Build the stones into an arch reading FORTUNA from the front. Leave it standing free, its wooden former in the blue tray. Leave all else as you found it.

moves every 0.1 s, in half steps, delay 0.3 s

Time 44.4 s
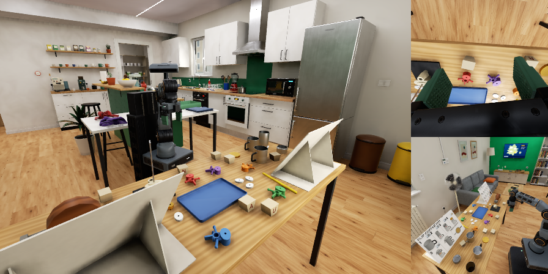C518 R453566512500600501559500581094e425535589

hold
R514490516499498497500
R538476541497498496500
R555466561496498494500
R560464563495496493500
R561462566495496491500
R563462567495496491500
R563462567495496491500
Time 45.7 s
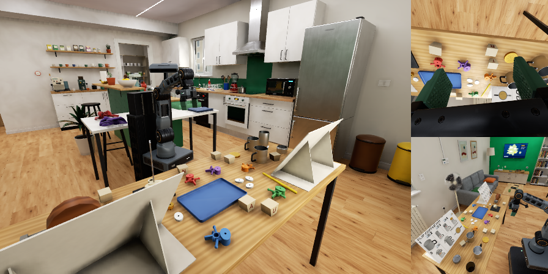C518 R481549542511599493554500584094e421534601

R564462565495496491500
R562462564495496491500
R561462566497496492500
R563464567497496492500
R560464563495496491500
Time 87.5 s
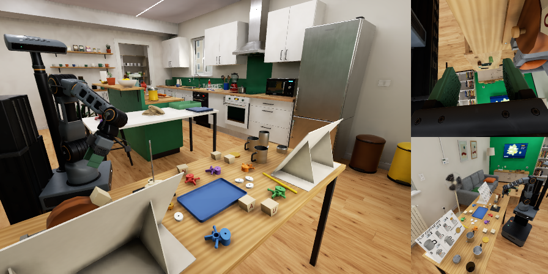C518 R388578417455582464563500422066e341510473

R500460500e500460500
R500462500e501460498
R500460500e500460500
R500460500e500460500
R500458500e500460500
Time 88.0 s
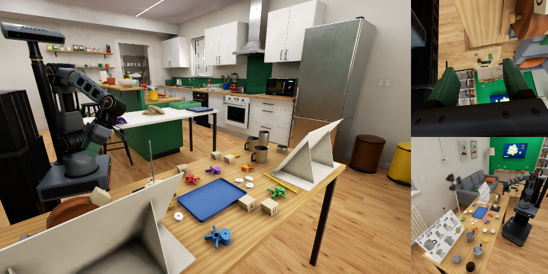C518 R388569417455582464563500422066e341498473

R500460500e500460500
R500460500e500460500
R500460500e500460500
R500462500e501460498
R500460500e500460500
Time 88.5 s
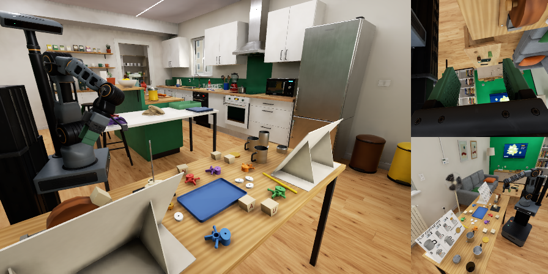C518 R388557417455582464563500422066e341487473

R500460500e501460498
R500462500e501460498
R500462500e501460498
R500458500e500460500
R500458500e500460500
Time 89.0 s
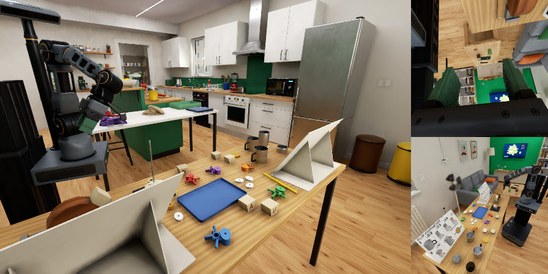C518 R388547417455582464563500422066e341476473

R500462500e503460499
R500470500e504460497
R500480500e504468497
R500490500e503484499
hold
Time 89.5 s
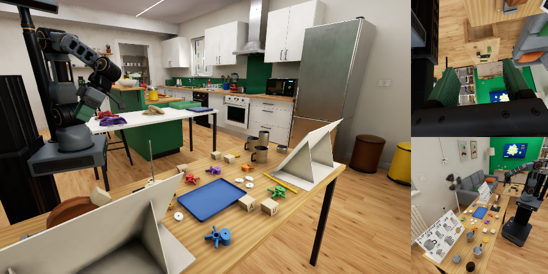C518 R388536417455582464563500422066e341465473

hold
hold
B505500497
B514500491
B526500483
B537499476
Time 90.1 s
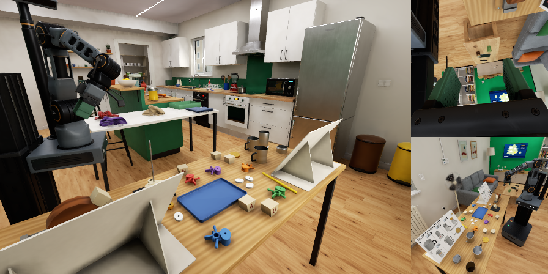C518 R389535417455582464563500422066e342463473

B546499470
B555498466
B560498462
R503500499 B563498461
B564498461
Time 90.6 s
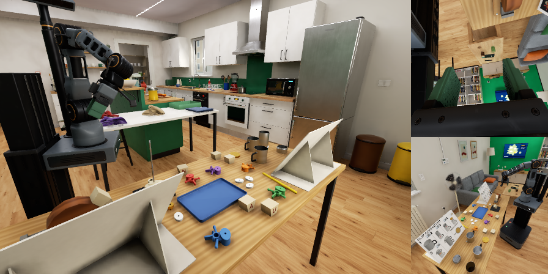C518 R406535419451582469554500416066e363463479

B563498461
B559498462
B553498466
B545498472
B536499480
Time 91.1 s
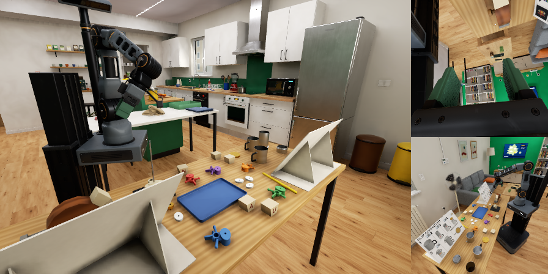C518 R428535418447582476542500409066e396463484

B526499486
B514500492
B504500495
B500500490
B500500478
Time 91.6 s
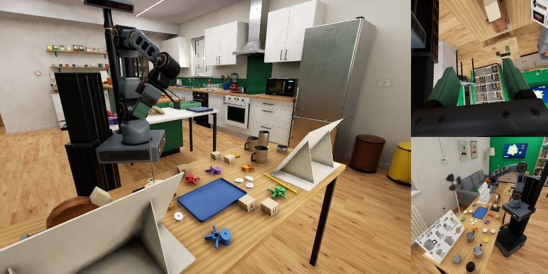C518 R441535417446581480535500406066e414463484

B502500466
B502499455
B503499446
B503499439
R500500500 B503499434
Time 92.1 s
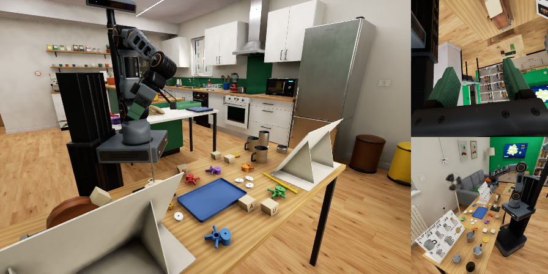C518 R434535413444582485526500403066e414463483

B504499428
B504499425
B504499423
B504499422
B504499425
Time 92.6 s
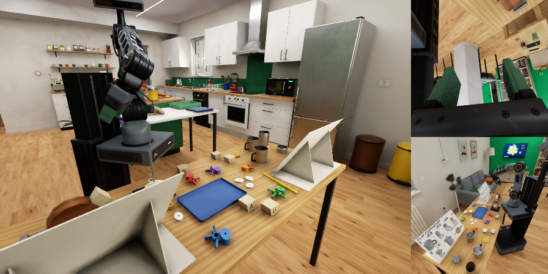C518 R416535405442582500500500400066e414463478

B504499428
B504499433
B503499440
B502499448
B502499456
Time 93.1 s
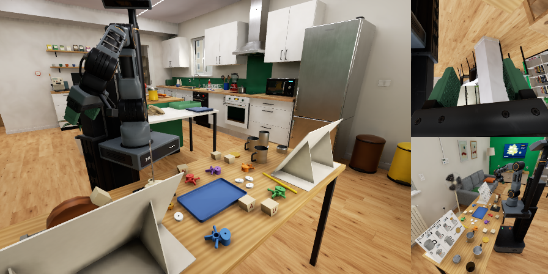C518 R395535403445582516472500404066e414463473

B502499466
B501499477
B500499487
hold
hold
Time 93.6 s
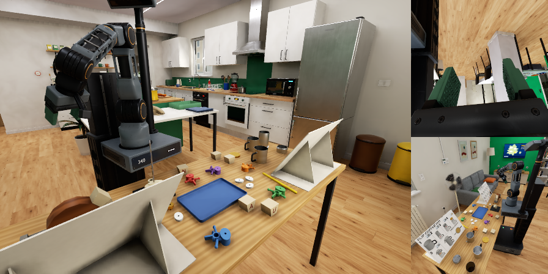C518 R383535404448582525458500409066e413463470

R503500499
hold
hold
hold
R526506515500496496500 B500500500
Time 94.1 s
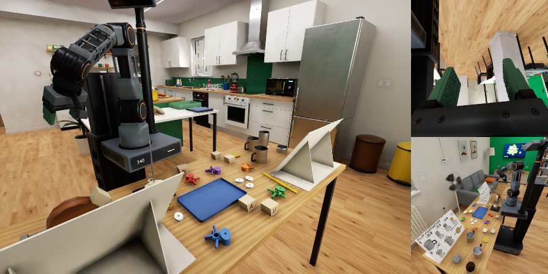C518 R383535404448582525457500410066e413463470

R553514533502490492500
R573518547500486491500
R583520552501486489500
R585522553502484487500
R585524553503484486500
R587524554501486485500
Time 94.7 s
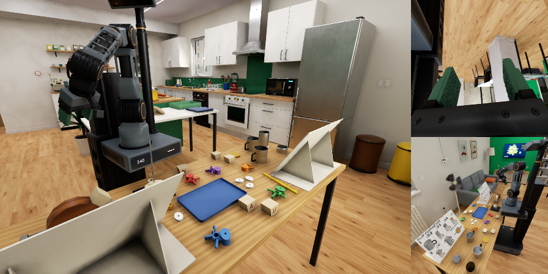C518 R395538412450584521465503407066e412463480

R589524555501486485500
R586524556503484486500
R584526555503484486500
R585528558503484486500
R586528560503484486500
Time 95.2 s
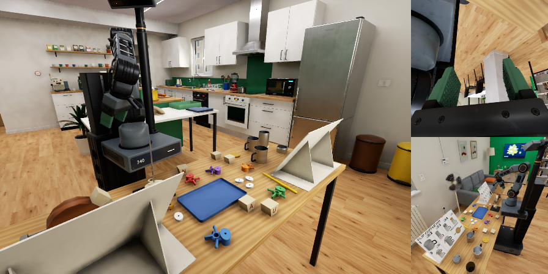C518 R418544427458589515479507402066e405465489

R583528559503486486500
R582528560503486486500
R582530560503484486500
R579532561503484486500
R580534564504484484500
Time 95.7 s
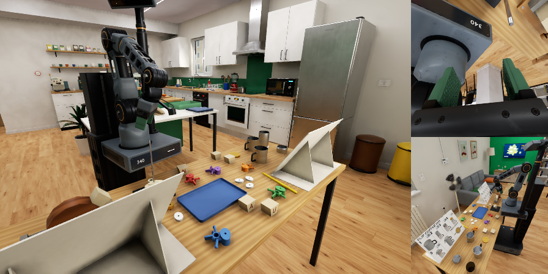C518 R441552443466594511496510401066e400465484

R578534563504486484500
R577536565503486486500
R575536566503484486500
R574540568503484486500
R571540569503484486500
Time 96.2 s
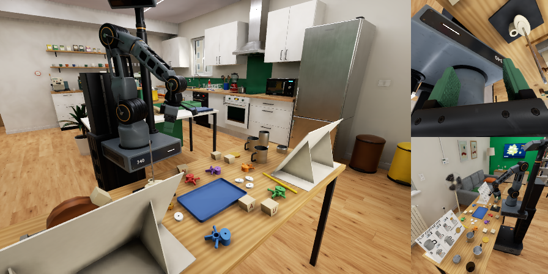C518 R462561461477597508512511401066e409463475

R568542569503484486500
R567546571503484486500
R565548572503484486500
R560548572503484486500
R558548573503484486500
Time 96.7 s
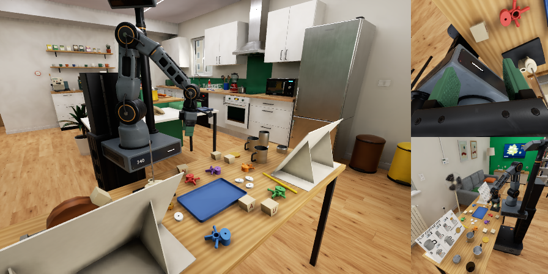C518 R482574481488599506530509405066e428464475

R558550576503484486500
R558552576503484486500
R558550573503486486500
R558550573503486486500
R556552572503484486500
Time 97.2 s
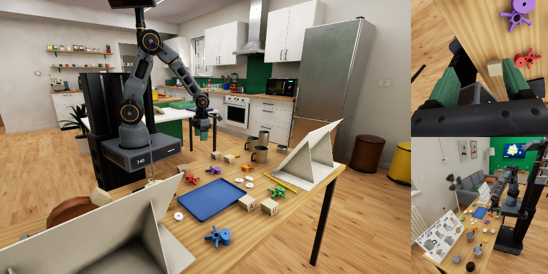C518 R496586500498600506544506410066e447471484

R549554564502486487500
R540556553501488489500
R528552534502492492500
R516546517502494496500
R506528505
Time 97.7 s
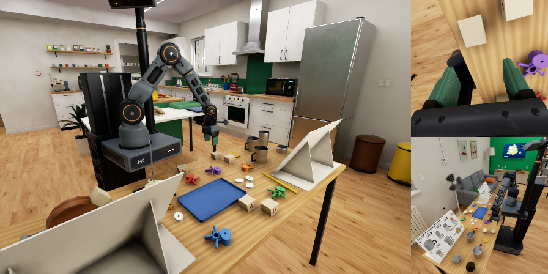C518 R510600518508599508556502417066e461483495

R502510501501500498500
R500500500
hold
R500502500
R503520499
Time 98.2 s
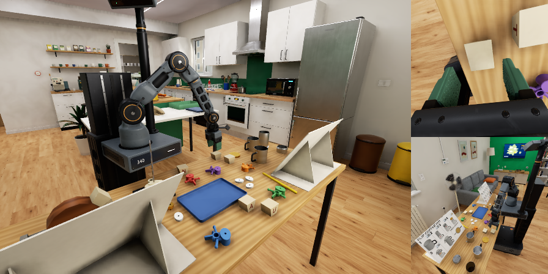C518 R513608522511599509558501419066e465488498

R503542499
R504550500
R504548502
R504546502
R504542502
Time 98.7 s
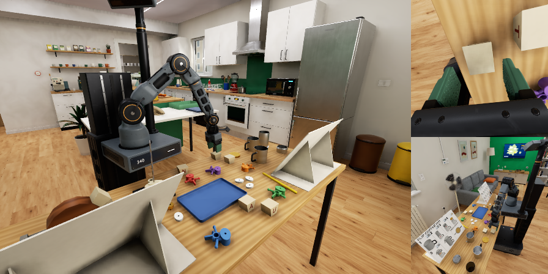C518 R513614522511599509559501419066e469493499

R504522502
R500506500
hold
hold
R500500500500500500467
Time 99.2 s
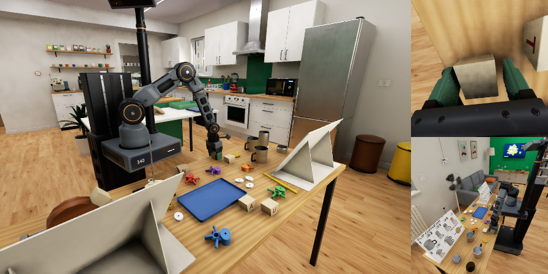C518 R514623522511599509558501419066e473499501

hold
hold
hold
hold
hold
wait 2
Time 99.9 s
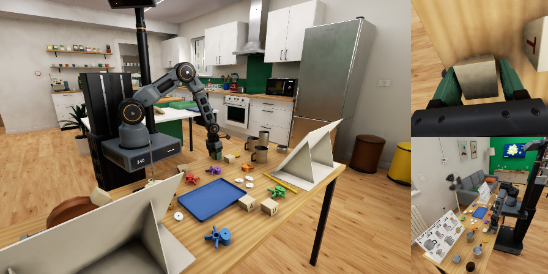C518 R514623522511599509558501419048e473499501

R501484498
R500456496
R495440475498500499500
R491438442496500498500
R488448416496500500500
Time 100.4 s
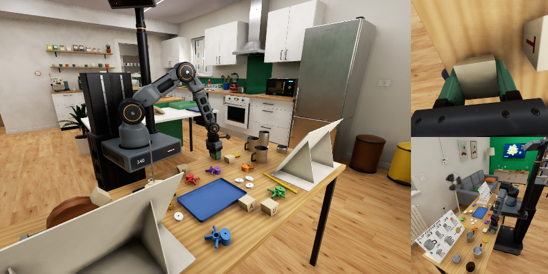C518 R515621522511599509558501419045e471496500

R484458405493498501500
R483464400491498500500
R482466397492500498500
R482466397494500499500
R480466396493500501500
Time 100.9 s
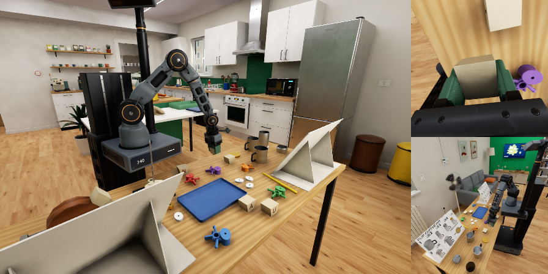C518 R512607503512599505559497420045e464483487

R475468396491500500500
R470468398491500500500
R466468401493500501500
R462468401492498503500
R457470403492498503500
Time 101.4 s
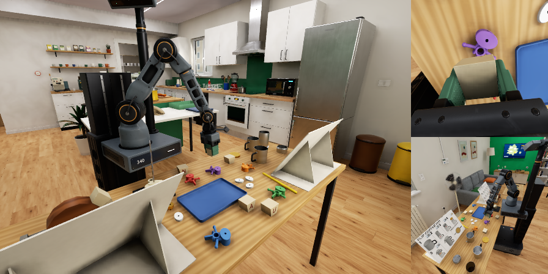C518 R505597472513599498559491420045e454475474

R451470404491500505500
R446472406491500505500
R441474411491500505500
R437476411491500505500
R433478414490500506500
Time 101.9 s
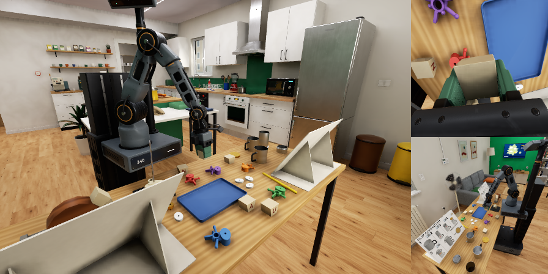C518 R493588446510599492560487421045e442469465

R430480416492500507500
R426482419493500510500
R424484420493500510500
R420488423493500510500
R416490427493500510500
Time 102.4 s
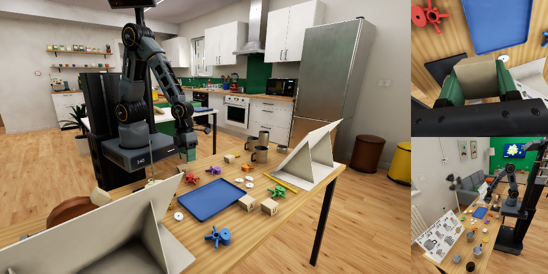C518 R477583426506599486561485422045e431466461

R413492432495500511500
R409496437496500512500
R407498440496500512500
R404500446496500512500
R401500449498500513500
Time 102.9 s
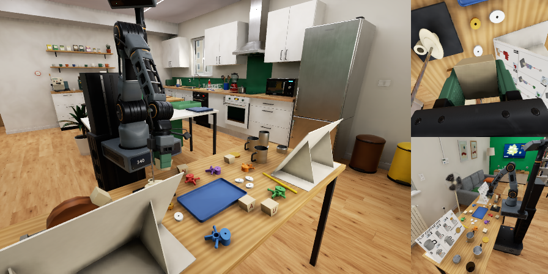C518 R455580406498598481562487423045e424465458

R398502454500500513500
R396506457500500513500
R395508464500502513500
R397508465500502513500
R401512466501500512500
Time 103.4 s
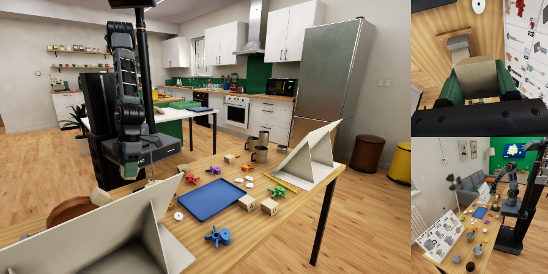C518 R428581392488597480564493423045e419466452

R412520470502500510500
R434530476500500509500
R461538485499500506500
R481534493
hold
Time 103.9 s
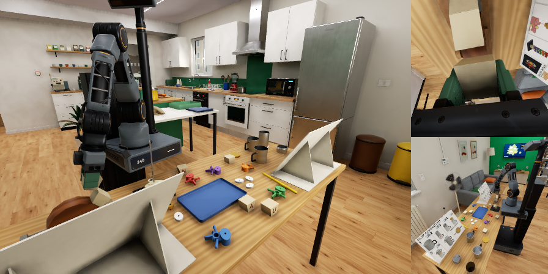C518 R403585383479596482563499423045e413470442

hold
hold
R504506500
R508514502
R511514505
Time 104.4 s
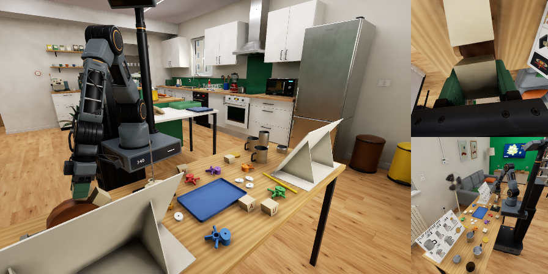C518 R399590381477595481563500423045e412472437

R510512507
R508508506
R506506505
R504504504
hold
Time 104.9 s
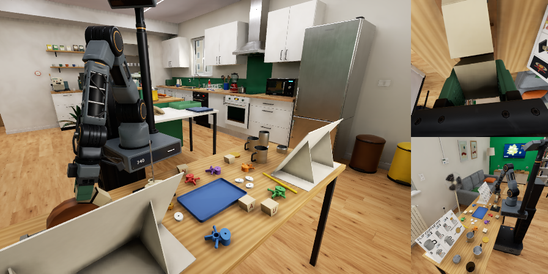C518 R401594382477595481564500423045e413473435

hold
R500500500500500500521
hold
hold
hold
hold
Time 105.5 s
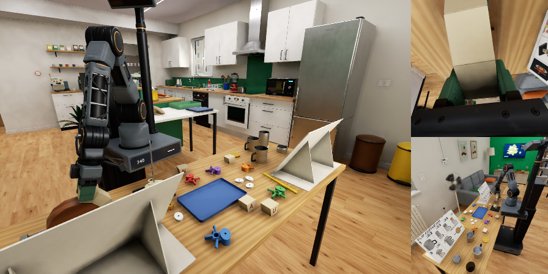C518 R402594383477595481563500423045e413473435

hold
R502496501
R507476504
R517458511
R544456519504504493500
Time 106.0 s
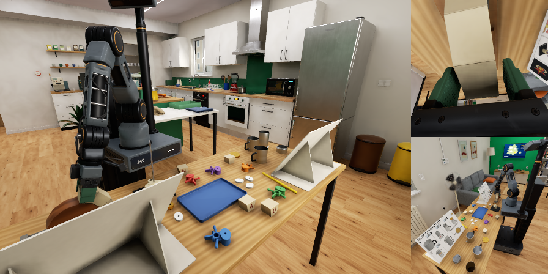C518 R402594383477595481563500423066e413473435

R573466525507508486500
R593476528509508482500
R600482532510510480500
R602484533511510478500
R605486532511510478500
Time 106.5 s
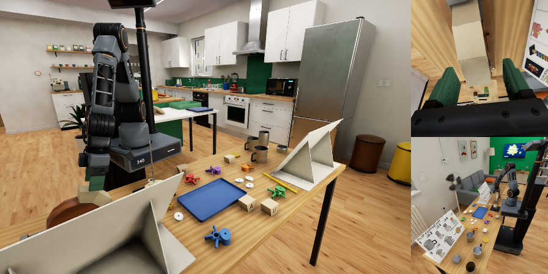C518 R414585388482597485560498420066e417468447

R606486530511510478500
R607486526512510477500
R607490517512510477500
R609494509511512478500
R609498500511512478500
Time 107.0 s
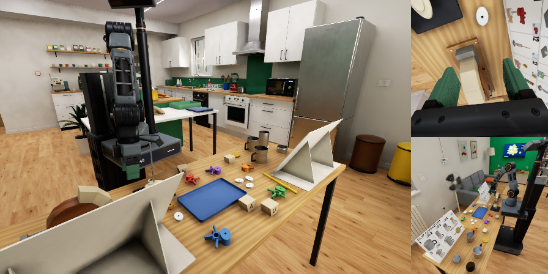C518 R445580398502600496551496414066e422467452

R611498492509510478500
R608502484508510479500
R606504479510510480500
R607506473510508480500
R605508467507508481500
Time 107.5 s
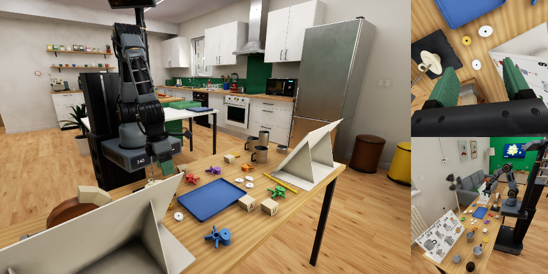C518 R472579398519598503542495409066e431470446

R603512464507510481500
R602512461509510482500
R597514457508508484500
R596514454506508483500
R596516451506508483500
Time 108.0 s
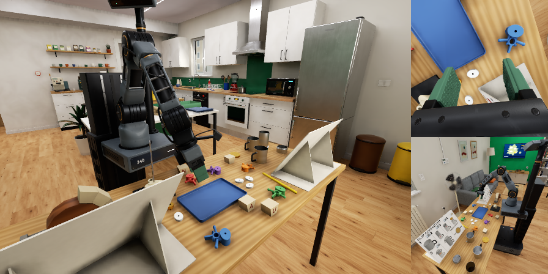C518 R501581390535593509533496406066e444481435

R595516449506508483500
R591518447506508483500
R587518450507508486500
R574514459505508489500
R558512468503506490500
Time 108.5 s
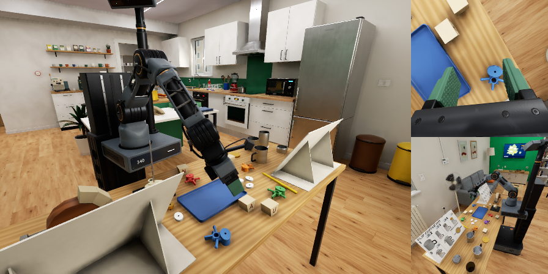C518 R527584378549586512526499404066e456499425

R529508481
R509504491
hold
hold
hold
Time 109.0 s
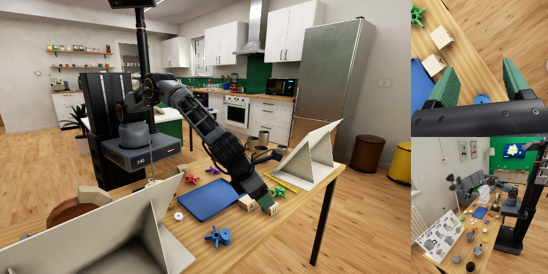C518 R542587370556582513522501402066e462512420

R500500500501500498500
R496508513501496498491
R488524539501486498500
R482538563502476496500
R477548578503470495500
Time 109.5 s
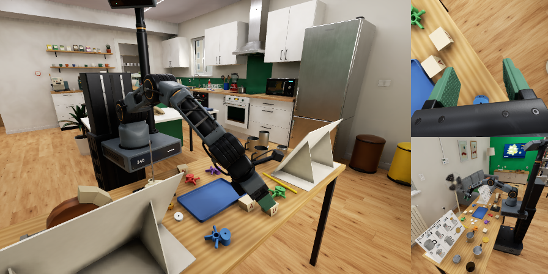C518 R541589372557581515524501403066e461511420

R476552584503468495500
R475552586502466496500
R479552579504468497500
R487552572504472497500
R498550557502480496500
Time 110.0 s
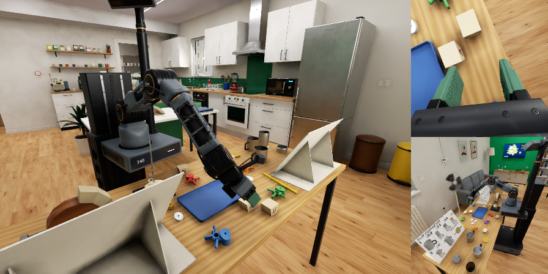C518 R535600391554578530548500413057e462508423

R510542538501488498500
R512530521
R507512508500498500500
hold
hold
